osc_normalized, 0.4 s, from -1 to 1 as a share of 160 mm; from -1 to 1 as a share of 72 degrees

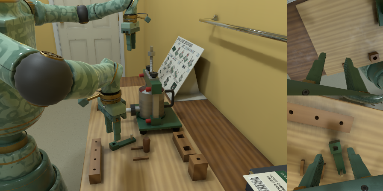R 407 -172 74, 0 0 -100, -42 91 0, 47. L 524 298 265, 0 0 -100, -52 -85 0, 36. Base. Camera 412 -822 485, 14 91 -39, 99 -15 -1

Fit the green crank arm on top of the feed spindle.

[0.002, 0.001, -0.034, 0.000, 0.000, 0.000, 0.15, 0.000, 0.000, 0.000, 0.000, 0.000, 0.000, 0.35, 0.000, 0.000, 0.000]
